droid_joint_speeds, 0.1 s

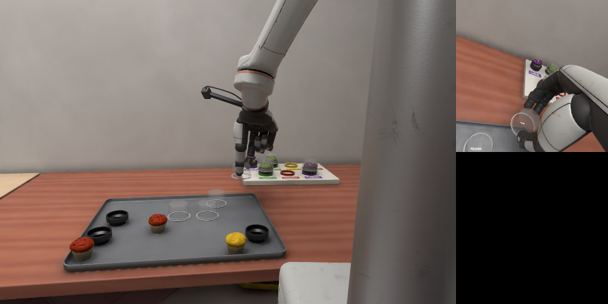R joints -26 18 114 -69 24 89, 646 229 909, 9 12 -99, 97 -22 6, 42, tips 21 34 176, 33 98 178, 9 98 177, -14 58 83, -30 58 75. Torso joints 491. Base. Camera -215 249 1143, 97 2 -22, 3 -100 0

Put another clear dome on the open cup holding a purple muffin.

[0.20, 0.40, -0.72, 0.70, 0.13, -0.94, 0.80, 0.000, 0.000, 0.000, 0.000, 0.000, 0.000, 0.000, 0.000, 0.000, 0.000, 0.000, 0.000, 0.000, 0.000, 0.000, 0.001, 0.000, 0.000, 0.00]
